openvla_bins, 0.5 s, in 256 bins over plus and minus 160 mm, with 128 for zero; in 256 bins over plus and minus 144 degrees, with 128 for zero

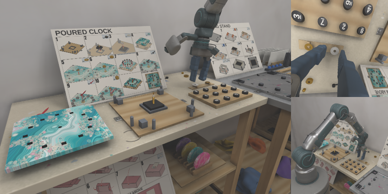R 217 -83 812, -11 93 34, -91 4 -41, 38. Base. Camera 280, -2 -92 -39

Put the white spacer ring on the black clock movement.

126 137 131 128 128 128 96 128 128 128
